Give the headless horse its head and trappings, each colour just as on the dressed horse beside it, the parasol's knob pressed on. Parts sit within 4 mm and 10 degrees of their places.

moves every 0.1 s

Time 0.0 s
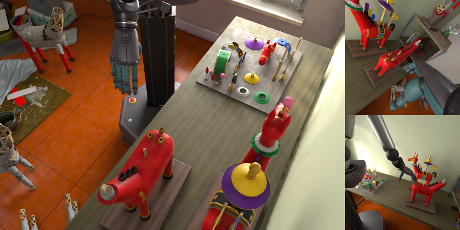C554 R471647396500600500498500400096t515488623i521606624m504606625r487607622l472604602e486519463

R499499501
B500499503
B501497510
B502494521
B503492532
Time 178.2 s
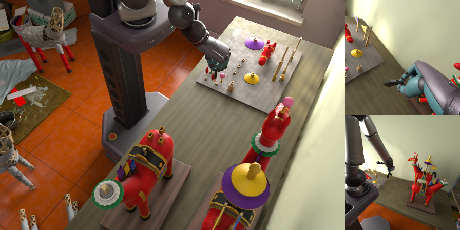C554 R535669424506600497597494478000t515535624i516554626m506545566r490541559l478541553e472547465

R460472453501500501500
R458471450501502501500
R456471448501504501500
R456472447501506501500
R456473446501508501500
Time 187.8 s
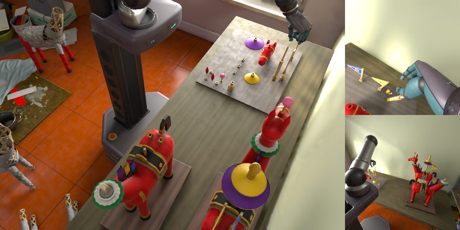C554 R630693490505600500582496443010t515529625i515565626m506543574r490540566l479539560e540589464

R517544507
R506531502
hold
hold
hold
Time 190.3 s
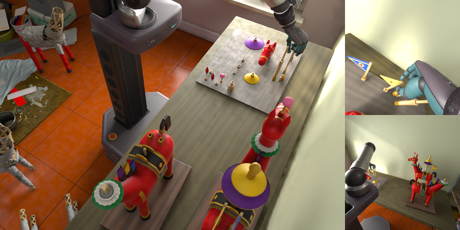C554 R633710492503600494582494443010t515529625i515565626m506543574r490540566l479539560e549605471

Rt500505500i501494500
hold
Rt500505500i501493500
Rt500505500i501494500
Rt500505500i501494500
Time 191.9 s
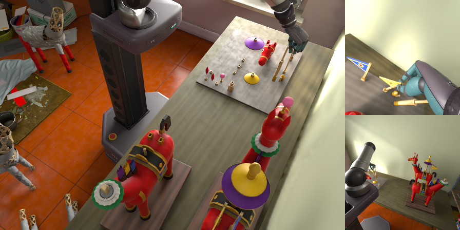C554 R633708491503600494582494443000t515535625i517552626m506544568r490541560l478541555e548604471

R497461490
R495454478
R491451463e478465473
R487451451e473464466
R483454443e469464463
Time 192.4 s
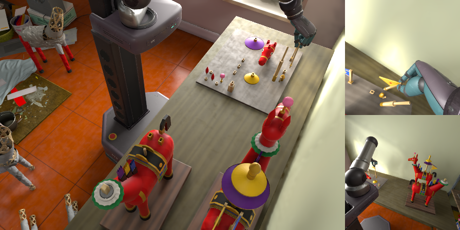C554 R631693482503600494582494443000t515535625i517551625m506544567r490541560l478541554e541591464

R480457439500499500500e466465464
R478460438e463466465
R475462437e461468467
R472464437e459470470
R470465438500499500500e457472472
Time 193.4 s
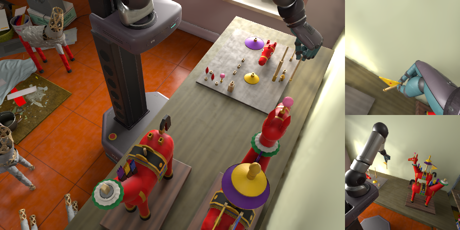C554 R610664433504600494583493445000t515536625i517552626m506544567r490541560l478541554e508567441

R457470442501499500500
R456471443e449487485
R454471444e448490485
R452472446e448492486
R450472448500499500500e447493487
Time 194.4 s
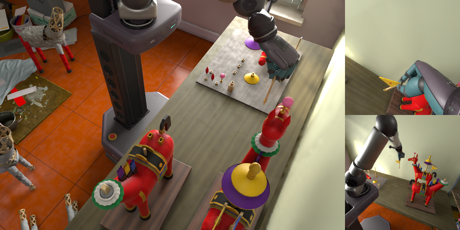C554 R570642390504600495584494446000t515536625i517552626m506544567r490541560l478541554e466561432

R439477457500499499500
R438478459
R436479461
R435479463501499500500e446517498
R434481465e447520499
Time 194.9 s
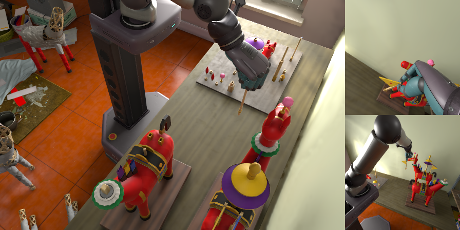C554 R545634373505600496585493447000t515536625i517552626m506544567r490541560l478541554e444565431

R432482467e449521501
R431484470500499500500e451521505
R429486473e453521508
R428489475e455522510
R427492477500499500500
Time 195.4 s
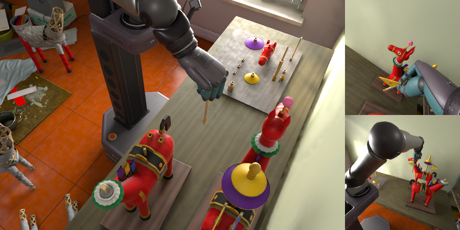C554 R518628361505600496585493448000t515536625i517552626m506544567r490541560l478541554e425573433

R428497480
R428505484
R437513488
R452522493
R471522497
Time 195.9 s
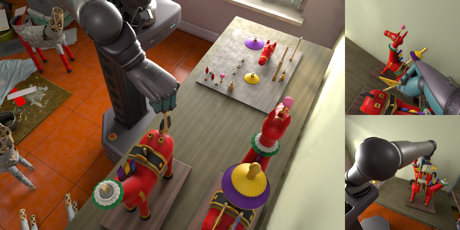C554 R493632356506600496586493449000t515536624i517552626m506544567r490541560l478541554e410582438

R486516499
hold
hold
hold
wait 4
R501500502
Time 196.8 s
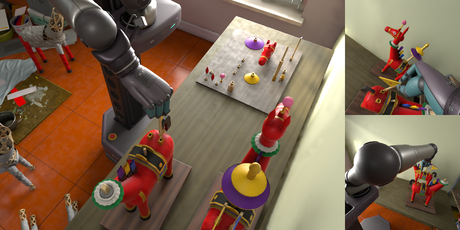C554 R491635355505600496586493449000t515536624i517552626m506544567r490541560l478541554e408584438

hold
hold
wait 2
R501502502500501500500
R501504502500503501500
R500506502499504502500
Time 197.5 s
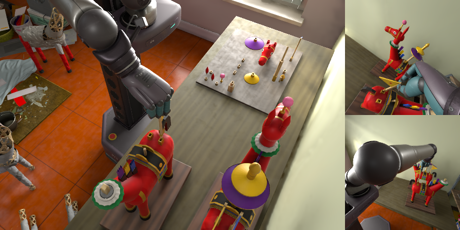C554 R491636356505600496585494448000t515536624i517552626m506544567r490541560l478541554e408584438

R500507501
R500507501e499501500
R501507501500501500500
R501507501
R501507501
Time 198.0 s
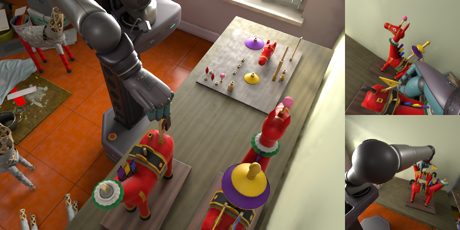C554 R491639355504600496584494445000t515536624i517552626m506544567r490541560l478541554e409583439

R500508501
R500508501
R500507501
R500506501
R501504502
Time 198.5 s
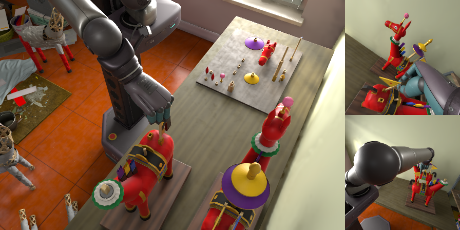C554 R491642355504600496584495445000t515536624i517552626m506544567r490541560l478541554e408584438

hold
hold
R500501501
hold
hold
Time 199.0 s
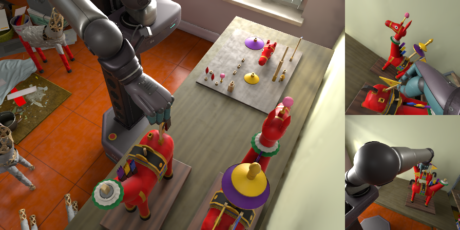C554 R491643356504600496584494445000t515536624i516552626m506544567r490541560l478541554e408584438

R500500501
hold
Rt501504499i500499500
Rt500499500i500501500
Rt500498500i500502501
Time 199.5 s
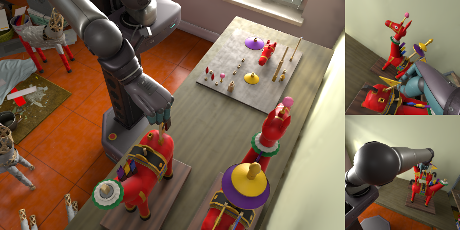C554 R491643356504600496584495445000t515536624i516553626m506544567r490541560l478541554e408584438

Rt500496500i499504501
Rt500490500i497517501m500500502r500500502l500499501
Rt500492500i498513499m500500504r500499503l501499503
Rt500498500i499510500m500500502l501498503
Ri500501499m500500502r500499503l501499503
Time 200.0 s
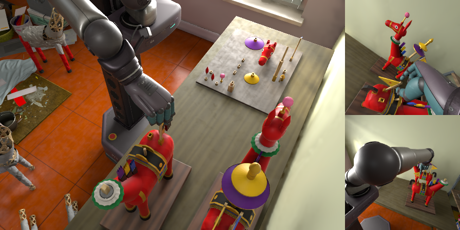C554 R491643356504600496584495445014t515527625i515566626m506544571r490540563l479539557e408584438

Rm500500502r500500502l500500502
Rr500500502
R500493501m500500502l500500501
R500481501m500500502r500500501
R505468506
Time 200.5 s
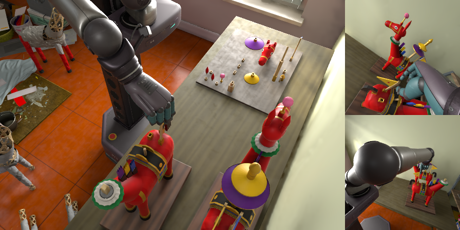C554 R491641356504600496584495445011t515529625i515565626m507543573r490540565l478539559e408584438

R514460515
R527463528e512476515
R539472540e515473517
R548485549e517472518
R552495553
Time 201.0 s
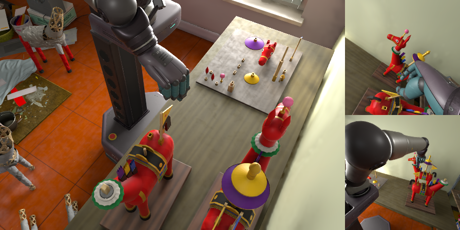C554 R499629364504600496584495445011t515529625i515565626m507543574r490540566l478539559e413575444

R553503555
R553507555
R552510554
R552512554
R552514554
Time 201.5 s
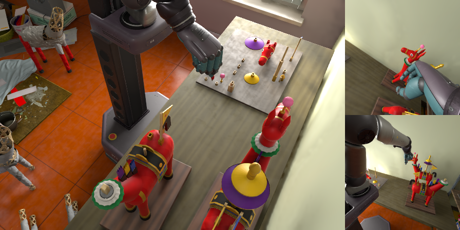C554 R522631387503600495584495445011t515529625i515565626m507543574r490540566l478539559e425562451

R552515554
R551516554
R551517553
R550518553500501500500
R550519552
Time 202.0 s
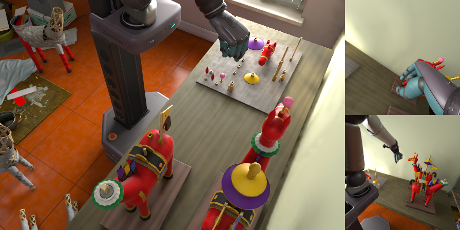C554 R541637406503600496584495445011t515529625i515565626m507543574r490540566l478539559e445551460

R547518549e555485526
R542515544e544492516
R538513540e534497504
R536513538e528500493
R537514539e527503481
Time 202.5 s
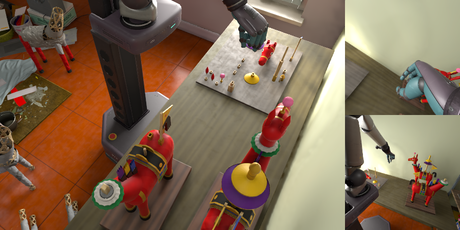C554 R558644424503600495583495444011t515529625i515565626m507543574r490540566l478539559e463547466

R538516540e530506473
R542518544e537508470
R545520547e546512469
R548522551e554516470
R550522552e560520473
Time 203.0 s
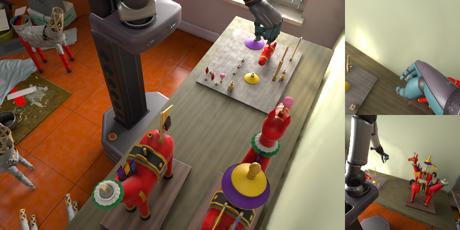C554 R577651442503600495583495444011t515529625i515565626m507543574r490540566l478539559e478551454

R550523553e565524479
R549524553e567527485
R549525553e568530493
R548525552e567533500
R548525551499501499500e566535506
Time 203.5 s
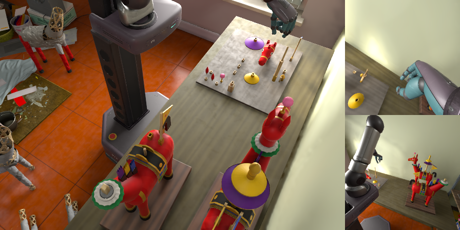C554 R595660461503600495583495444011t515529625i515565626m507543574r490540566l478539559e504561448

R547526550
R547527551
R547528550
R547529550e555544527
R547530549500500500500e552547530
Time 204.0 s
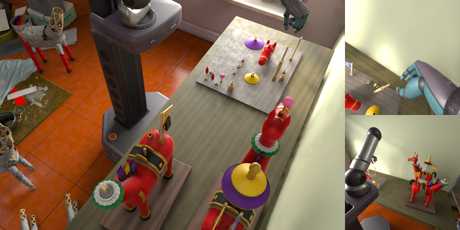C554 R617672483503600494582494444011t515529625i515565626m507543574r490540566l478539559e528576455

R546532549e548550534
R545533548e544552538
R544535547e540554542
R543537546e536557545
R540542543e531560547
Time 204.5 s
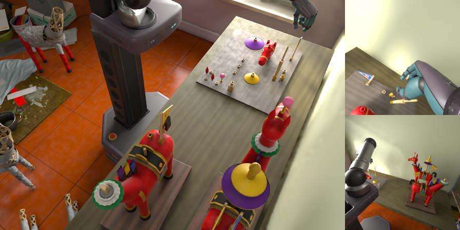C554 R635685502502600494582495444011t515529625i515565626m507543574r490540566l478539559e545597470

R537545539e525562546
R528544530e519557539
R519540520
R510528510
R504515504500500499500
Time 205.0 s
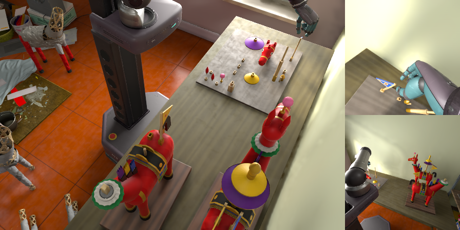C554 R647702513502600494582495444011t515529625i515565626m507543574r490540566l478539559e552617484

hold
hold
hold
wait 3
R497498499
hold
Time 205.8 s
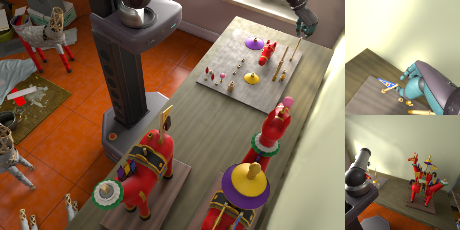C554 R647704514503600494582494444011t515529625i515565626m507543574r490540566l478539559e553618484

R497498499
hold
hold
R499507500499501500500
R499514500
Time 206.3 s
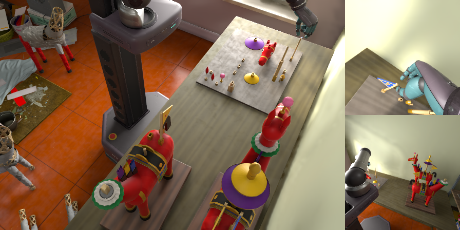C554 R647704513503600494582494443011t515529625i515565626m507543574r490540566l478539559e553618484

R498519500499502500500
R498518500
R498512499
hold
hold
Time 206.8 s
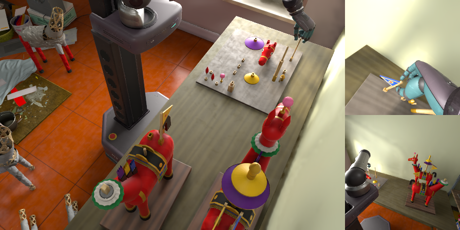C554 R647710513503600493581494442011t515529625i515565626m507543574r490540566l478539559e553622486

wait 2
Rt501506500i501494500
hold
Rt500505500i501493500
Rt500505500i501493500
Rt499505500i500494500
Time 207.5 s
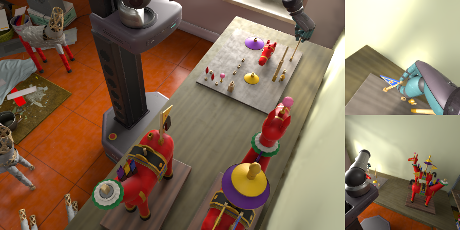C554 R647710513503600493581494442002t515535625i516558626m507543574r490540566l478539559e553622486

Rt500505500i501493499
Rt500502499i500496499
Rt501505498i501493498m500500499r500500499l500500499
Rt501506498m500500497r500500497l501500498
Rt501507498l501500497
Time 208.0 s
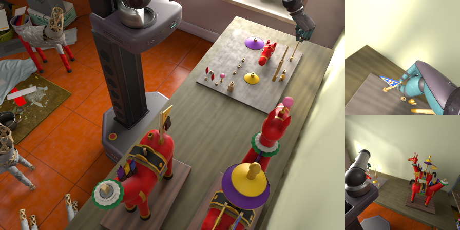C554 R647710513503600493581494442000t515537625i516554626m507543573r490540564l478539558e553622486

Ri501494498m500500497r500500497
Rm500500497r500501498l500501498
hold
hold
R499489500m500500498r500501498l500501499
R499478500
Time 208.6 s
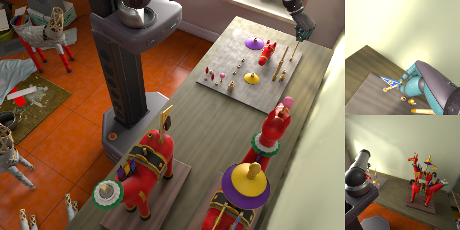C554 R647710513503600493581494442000t515537625i516554626m507544568r490541561l478540555e553622486

R497463499500499499500
R493452497500496499500e494466483
R484443493500492500500
R475437488500487500500
R465437483501484500500
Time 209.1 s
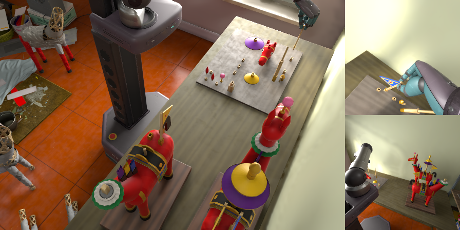C554 R642690511504600494586493450000t515537625i516554626m507544567r490541560l478541555e550607479

R457440478500482500500e466434449
R451445474500481500500
R447450471500481500500
R444455469501481501500
R442458467501482501500e441450456
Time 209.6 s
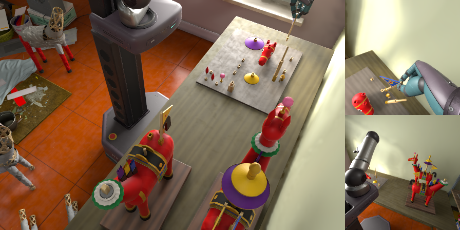C554 R623669501506600495596493473000t515537625i516554626m507544567r490541560l478541555e533581459

R440462465501483501500e436455459
R440464463500484500500e432459464
R440467461500484500500
R440468460500485500500
R440470459501487501500e422472477
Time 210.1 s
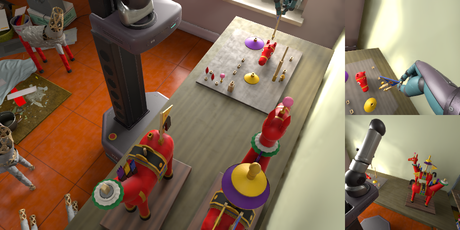C554 R600655486507600497600493495000t515537625i516554626m507544567r490541560l478541555e506564446

R441471458501488501500e421479477
R443473458501490500500
R445475457501491500500
R445476457501493500500
R444477455501494500500
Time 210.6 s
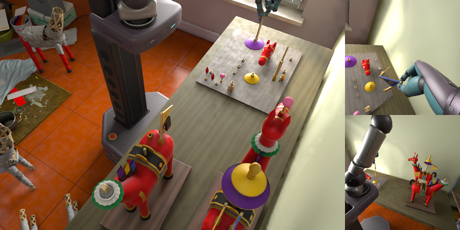C554 R580647471506600498600494506000t515537625i516554626m507544567r490541560l478541555e475558437

R443476453500495500500e419532457
R443476451500496500500
R443477449
R444478448501500500500
R444479448501502500500
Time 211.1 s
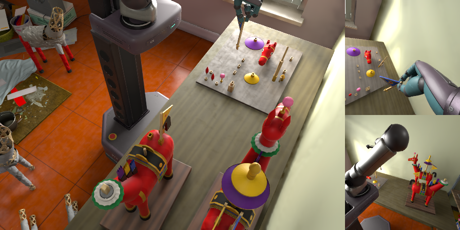C554 R556638450506600499599494511000t515537625i516554626m507544567r490541560l478541555e444572423

R445479447501503500500e429551491
R445481446501504500500
R445482445501506500500
R446483444501507500500
R447484444500509500500
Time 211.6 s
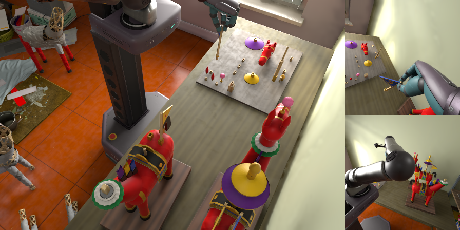C554 R534632429506600499600494504000t515537625i516554626m507544567r490541560l478541555e418590423

R448485443500510500500e457531519
R448486443500512500500e463527520
R449488442500513500500
R450490442500514500500
R451491441500515501500
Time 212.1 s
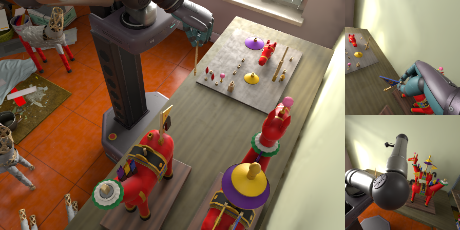C554 R514627406507600498599493487000t515537625i516554626m507544567r490541560l478541555e403601431

R452493440501516501500e483509517
R453494440501516501500e487507514
R454496439500517500500e490506511
R455499438500518500500e493503509
R457502438500518500500e495502506
